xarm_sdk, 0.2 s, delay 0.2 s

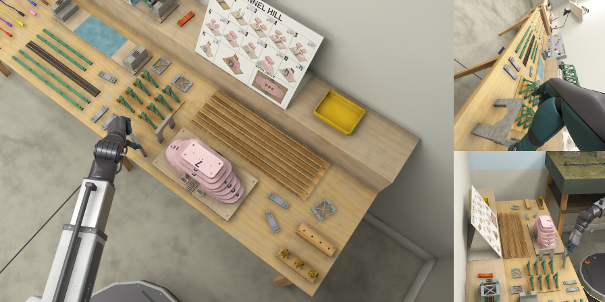R 656 417 113, 48 -13 -87, 24 97 -1, 68, tips 15 -13 120, 15 103 119, 6 36 87, -9 31 78, -19 32 71. Base. Camera 463 -206 1386, 27 23 -93, 66 -75 0
arm.set_servo_cartesian([656.1, 417.0, 113.3, -179.6, 30.0, 166.1])
arm.set_gripper_position(623)
arm.move_thumb(15.1, -13.3, 120.2)
arm.move_index(15.1, 103.3, 118.5)
arm.move_middle(6.0, 36.5, 86.8)
arm.move_ring(-8.6, 31.5, 78.4)
arm.move_little(-18.6, 32.0, 70.8)
base.move(0.0, 0.0, 0.0)

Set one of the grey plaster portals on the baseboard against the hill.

arm.set_servo_cartesian([656.0, 416.3, 113.1, -179.6, 30.0, 166.2])
arm.set_gripper_position(678)
arm.move_thumb(14.1, -19.3, 118.2)
arm.move_index(15.5, 102.4, 118.7)
arm.move_middle(6.0, 36.4, 86.6)
arm.move_ring(-8.3, 31.8, 78.2)
arm.move_little(-18.3, 32.1, 71.1)
base.move(-0.1, -0.1, 0.0)
